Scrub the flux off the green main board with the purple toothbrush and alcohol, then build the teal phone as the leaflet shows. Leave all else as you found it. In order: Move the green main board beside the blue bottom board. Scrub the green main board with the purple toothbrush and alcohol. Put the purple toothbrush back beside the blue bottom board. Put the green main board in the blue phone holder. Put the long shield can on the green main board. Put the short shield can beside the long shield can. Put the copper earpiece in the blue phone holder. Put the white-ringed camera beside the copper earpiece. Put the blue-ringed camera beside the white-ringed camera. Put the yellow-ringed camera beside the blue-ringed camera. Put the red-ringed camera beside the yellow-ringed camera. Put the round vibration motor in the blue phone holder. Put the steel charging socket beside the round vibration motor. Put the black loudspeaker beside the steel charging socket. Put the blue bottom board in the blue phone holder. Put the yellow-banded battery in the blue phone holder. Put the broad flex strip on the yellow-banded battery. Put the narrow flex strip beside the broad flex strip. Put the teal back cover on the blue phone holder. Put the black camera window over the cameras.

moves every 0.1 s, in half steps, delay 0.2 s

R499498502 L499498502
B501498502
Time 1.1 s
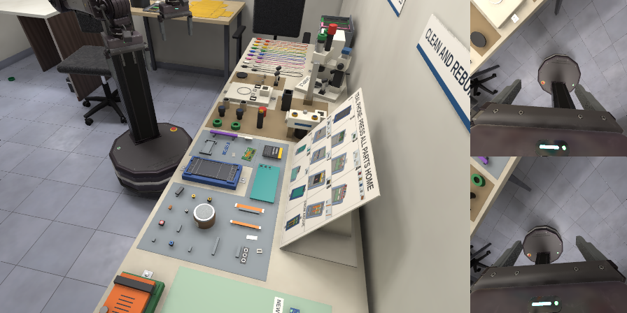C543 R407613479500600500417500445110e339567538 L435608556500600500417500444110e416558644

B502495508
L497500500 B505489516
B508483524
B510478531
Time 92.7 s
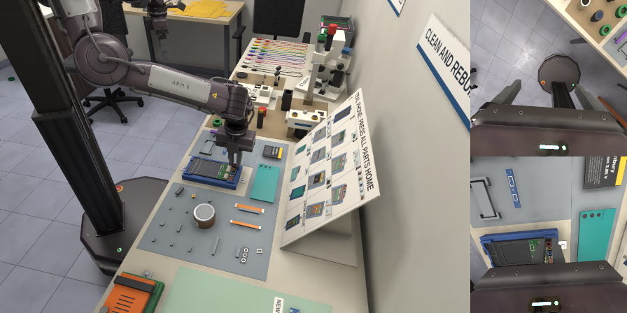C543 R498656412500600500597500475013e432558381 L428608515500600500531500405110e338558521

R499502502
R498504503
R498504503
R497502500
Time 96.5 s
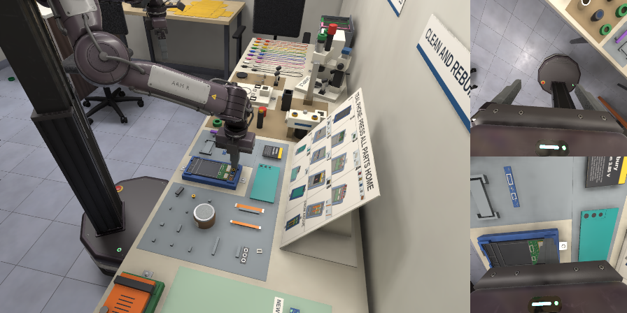C543 R498657411500600500597500475000e432558382 L428608515500600500531500405110e338558520

R432488440
R417498428
R419502428
R423506430
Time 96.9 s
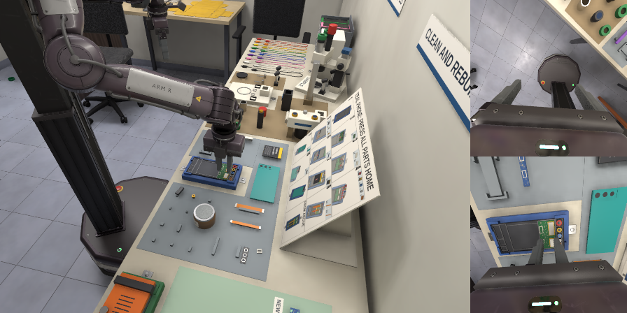C543 R487654402500600500597500476020e423557374 L428608515500600500531500405110e338558520

R429506435
R443514449
R460520467
R478516483
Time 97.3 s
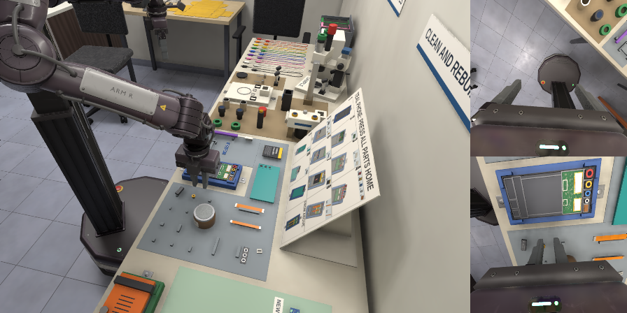C543 R471655387500600500597500476020e410549361 L428608515500600500531500405110e338558520

R491504495
hold
hold
R499510502
R499518502500500500497
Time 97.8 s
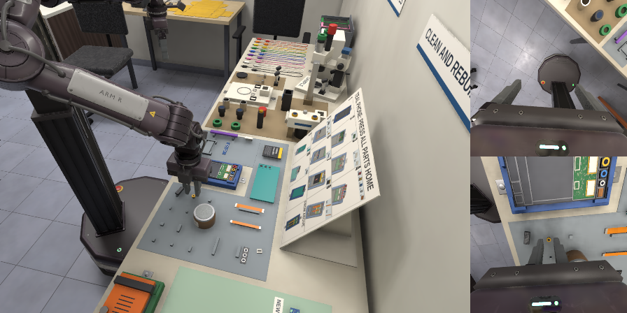C543 R467658384500600500597500476020e407547359 L428608515500600500531500405110e338558520

R497516500
R497508500
R498502503500500500497
R498500503
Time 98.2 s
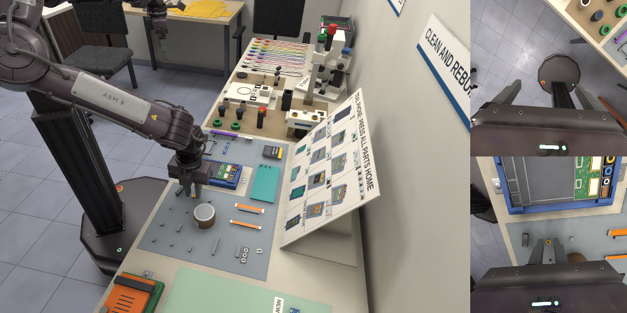C543 R467661383500600500597500476017e408549360 L428608515500600500531500405110e338558520

R499500502498500499497
hold
R497498500500500500497
hold
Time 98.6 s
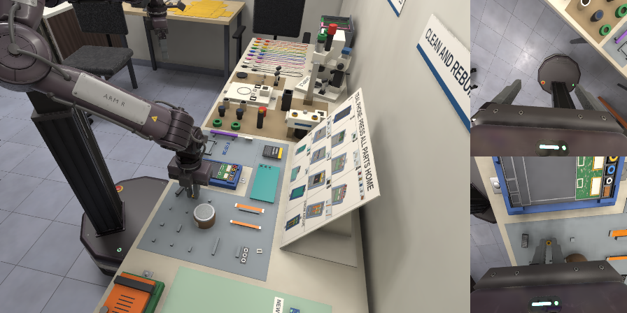C543 R468662384500600500597500476011e408549361 L428608515500600500531500405110e338558520

hold
R495482509
R493468522
R489470547500500500496
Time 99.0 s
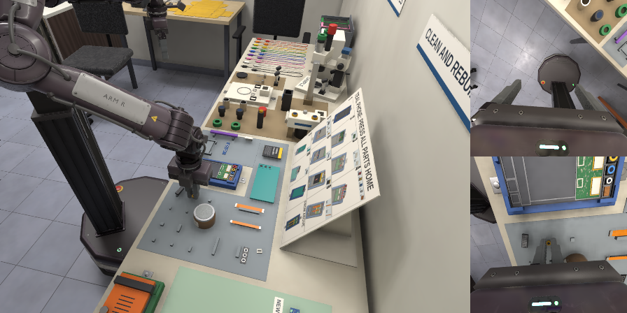C543 R467662384500600500597500476009e408549361 L428608515500600500531500405110e338558520

R482478569
R482480579
R483484578500500500508e486520525
R485498562
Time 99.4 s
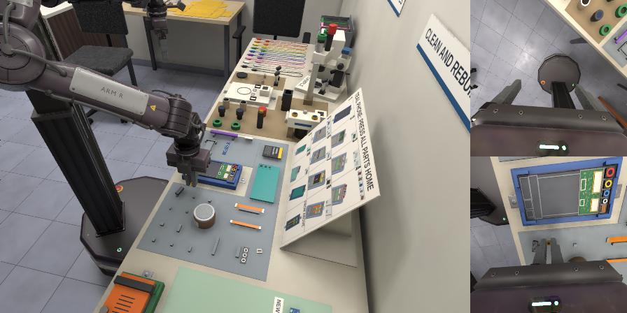C543 R465656393500600500597500476008e406549361 L428608515500600500531500405110e338558520

R488512541
R494510521
hold
hold
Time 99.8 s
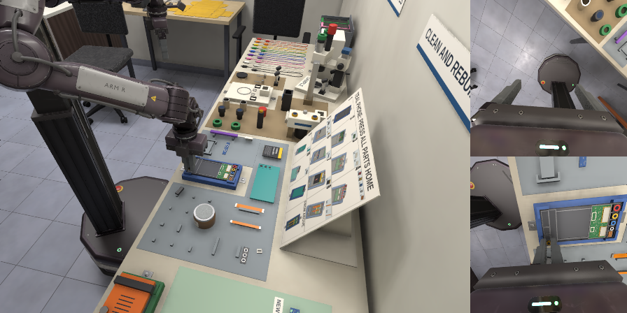C543 R463656406500600500597500476008e404553366 L428608515500600500531500405110e338558520

hold
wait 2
R497502500
R497504500
R499504502
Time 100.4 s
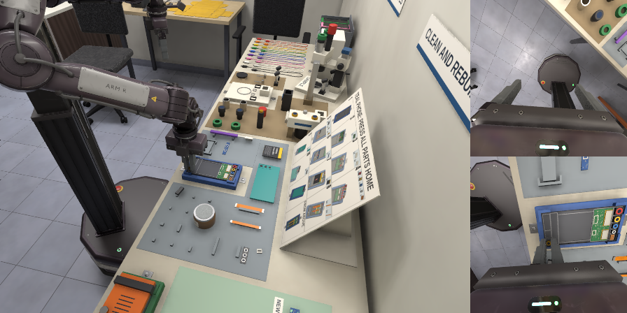C543 R462656407500600500597500476009e404553366 L428608515500600500531500405110e338558520

R499504502
hold
hold
hold
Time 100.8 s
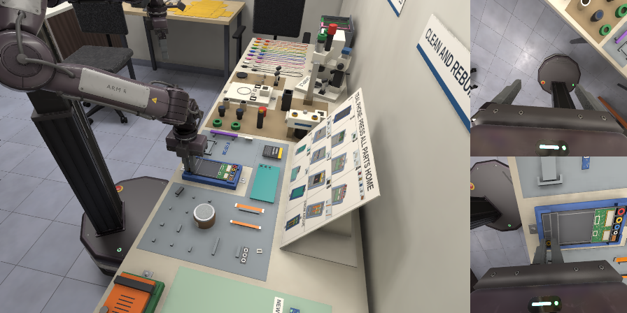C543 R462657407500600500597500476009e405553366 L428608515500600500531500405110e338558520

R497500500500500500510
R498500499500500500505
hold
hold
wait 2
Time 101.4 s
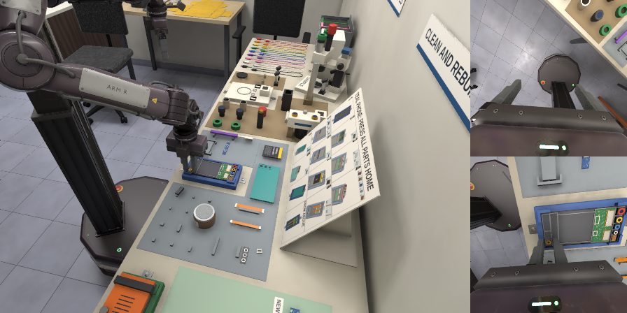C543 R463657407500600500597500476019e405553366 L428608515500600500531500405110e338558520

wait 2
R499494502
R499492502
R498494499
R501498498
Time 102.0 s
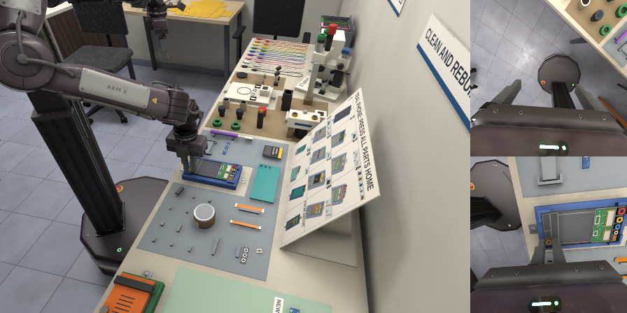C543 R463657407500600500597500476014e405553366 L428608515500600500531500405110e338558520

hold
hold
R497500500498500499486
hold
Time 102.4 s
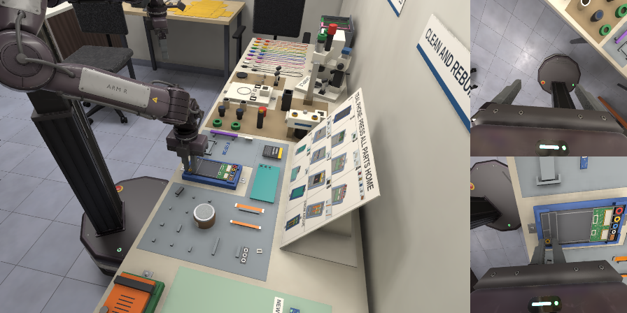C543 R463657407500600500597500476014e405553366 L428608515500600500531500405110e338558520

hold
R499498502
hold
R499502502
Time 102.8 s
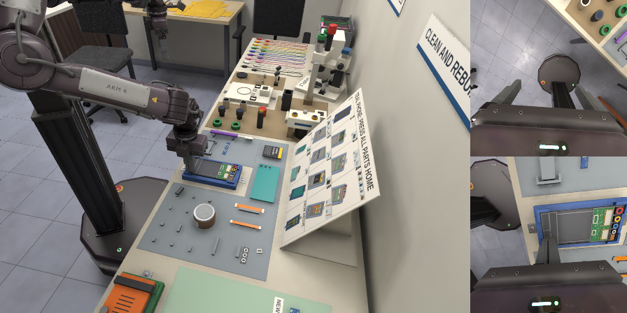C543 R463657407500600499597500476000e405553366 L428608515500600500531500405110e338558520

R499506502
R497506500
R497506500
hold
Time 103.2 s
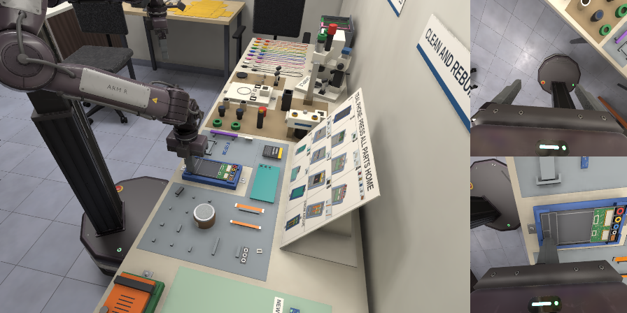C543 R463658407500600500597500476000e405553366 L428608515500600500531500405110e338558520

hold
hold
R502484494502504501521
R511466483502512501500
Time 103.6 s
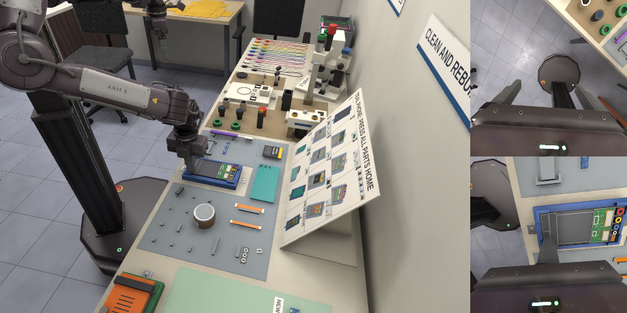C543 R463658407500600499597499476000e405553366 L428608515500600500531500405110e338558520

R529464459500528500500
R546472437498542499500
R555476426500550500500
R559478424500554500500
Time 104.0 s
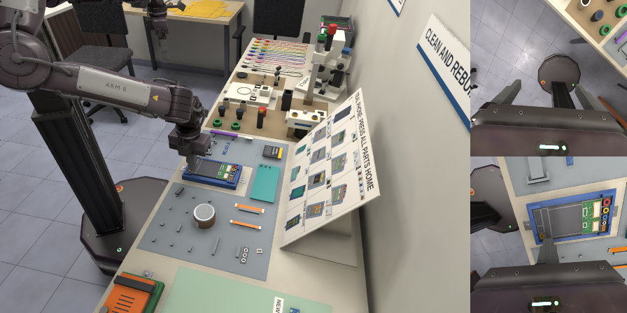C543 R468652401500600500592500461000e404553366 L428608515500600500531500405110e338558520

R560478422500554500500
R560476422500554500500
R559476424500554500500
R557478423498552499500
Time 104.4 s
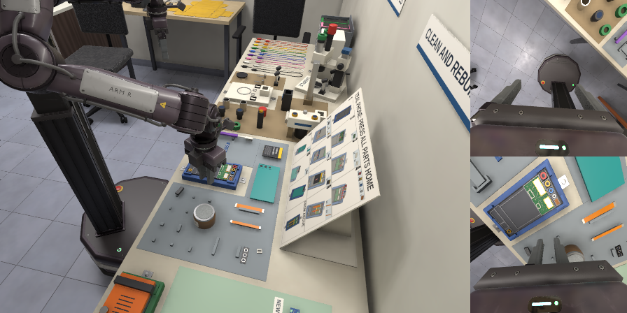C543 R479648386500600500573500432021e408555369 L428608515500600500531500405110e338558520

R557478423498552499500
R559476424500554500500
R557476426500552500500
R554480430497548500500
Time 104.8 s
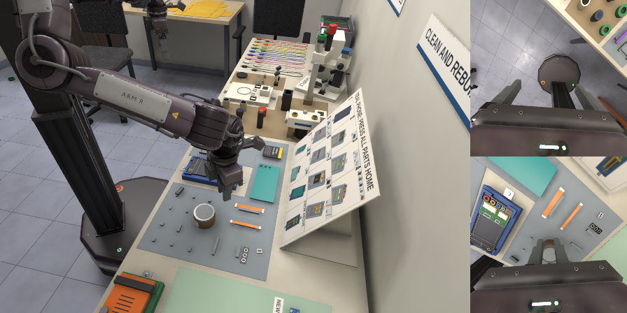C543 R493643368500600500540500408021e418556370 L428608515500600500531500405110e338558520

R540494445497538500500
R525508464498526499500
R512508481498514499500
hold
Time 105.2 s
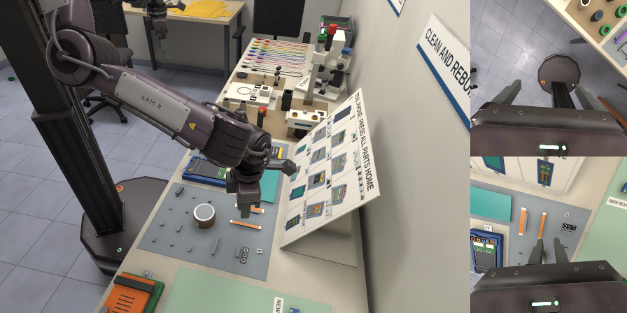C543 R505641352500600500502500400021e433552370 L429608515500600500531500405110e338558520

hold
hold
hold
R499508502e502512504 L499510502e503512500
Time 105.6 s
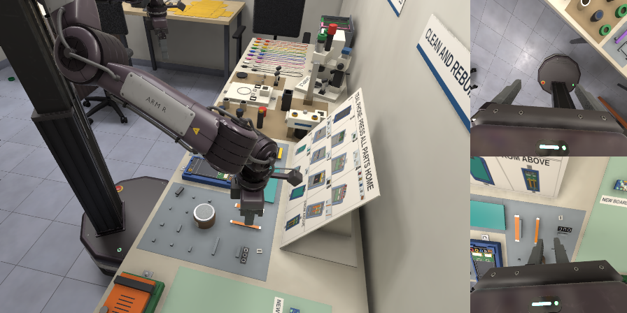C543 R506642351500600500498500400021e433552370 L428608515500600500531500405110e338558520

R499524502e502528504 L499526502e503528500
R496538502e500540503 L497540500e502540501
R497546500e503542502 L497548500e502542501
R497546500e504540501 L496548502e502542501
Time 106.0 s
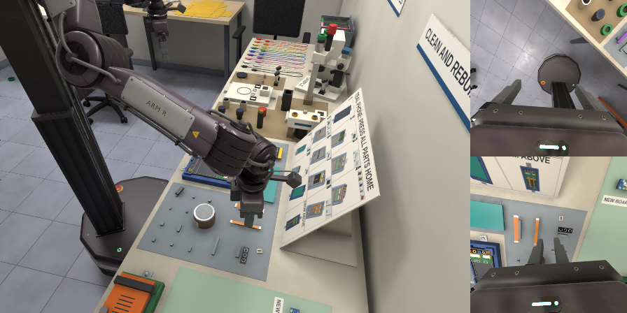C543 R506644351500600500499500400021e433555371 L428611515500600500531500405110e338561520

R499542502e504540501 L498544503e502542501
R499538502e503540500 L499540502e503542500
R496532502e500540500 L497534500e503542500
R497518500e498536499 L497520500e503538500
